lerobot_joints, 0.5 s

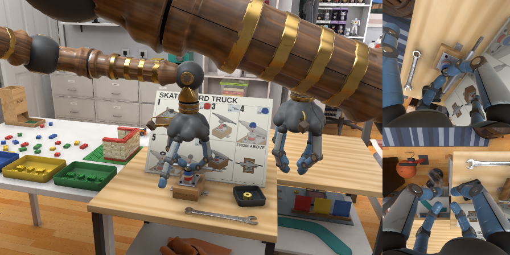R joints 84 69 -93 105 70 -92 -26, 568 -512 160, 0 0 -100, 68 73 0, 36, tips 0 -27 179, 28 0 179, 0 28 179, -28 0 178. L joints -5 69 -91 77 70 -85 -24, 588 -211 93, 0 0 -100, 30 96 0, 12, tips 0 16 163, 127 0 171, 0 -16 163, -128 0 171. Torso joints 406. Base. Camera -274 -456 543, 91 25 -34, 27 -96 2
{"right_j1.pos": 84.2, "right_j2.pos": 69.3, "right_j3.pos": -92.8, "right_j4.pos": 105.2, "right_j5.pos": 70.3, "right_j6.pos": -92.2, "right_j7.pos": -25.9, "right_grip.pos": 18, "right_thumb_x.pos": 0.0, "right_thumb_y.pos": -27.3, "right_thumb_z.pos": 178.9, "right_index_x.pos": 27.7, "right_index_y.pos": 0.0, "right_index_z.pos": 178.9, "right_middle_x.pos": -0.4, "right_middle_y.pos": 27.9, "right_middle_z.pos": 178.7, "right_ring_x.pos": -27.6, "right_ring_y.pos": -0.1, "right_ring_z.pos": 178.5, "left_j1.pos": -5.0, "left_j2.pos": 69.3, "left_j3.pos": -91.2, "left_j4.pos": 76.7, "left_j5.pos": 69.6, "left_j6.pos": -85.4, "left_j7.pos": -24.3, "left_grip.pos": 6, "left_thumb_x.pos": 0.0, "left_thumb_y.pos": 15.6, "left_thumb_z.pos": 163.0, "left_index_x.pos": 127.2, "left_index_y.pos": 0.3, "left_index_z.pos": 171.3, "left_middle_x.pos": -0.4, "left_middle_y.pos": -15.6, "left_middle_z.pos": 163.2, "left_ring_x.pos": -128.3, "left_ring_y.pos": 0.0, "left_ring_z.pos": 171.4, "t1.pos": 405.6, "forward.pos": 0.0, "left.pos": 0.0, "turn_left.pos": 0.0}

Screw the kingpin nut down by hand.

{"right_j1.pos": 84.2, "right_j2.pos": 69.2, "right_j3.pos": -92.8, "right_j4.pos": 105.2, "right_j5.pos": 70.2, "right_j6.pos": -92.1, "right_j7.pos": -25.9, "right_grip.pos": 19, "right_thumb_x.pos": 0.0, "right_thumb_y.pos": -27.4, "right_thumb_z.pos": 178.9, "right_index_x.pos": 27.1, "right_index_y.pos": 0.0, "right_index_z.pos": 178.8, "right_middle_x.pos": -0.4, "right_middle_y.pos": 28.9, "right_middle_z.pos": 178.6, "right_ring_x.pos": -27.9, "right_ring_y.pos": -0.1, "right_ring_z.pos": 178.6, "left_j1.pos": -5.4, "left_j2.pos": 73.8, "left_j3.pos": -97.3, "left_j4.pos": 76.4, "left_j5.pos": 75.4, "left_j6.pos": -80.6, "left_j7.pos": -78.4, "left_grip.pos": 0, "left_thumb_x.pos": 0.0, "left_thumb_y.pos": 12.9, "left_thumb_z.pos": 160.8, "left_index_x.pos": 127.9, "left_index_y.pos": 0.3, "left_index_z.pos": 171.0, "left_middle_x.pos": -0.6, "left_middle_y.pos": -11.0, "left_middle_z.pos": 160.7, "left_ring_x.pos": -133.9, "left_ring_y.pos": 0.0, "left_ring_z.pos": 167.5, "t1.pos": 406.1, "forward.pos": 0.1, "left.pos": -0.1, "turn_left.pos": 0.0}
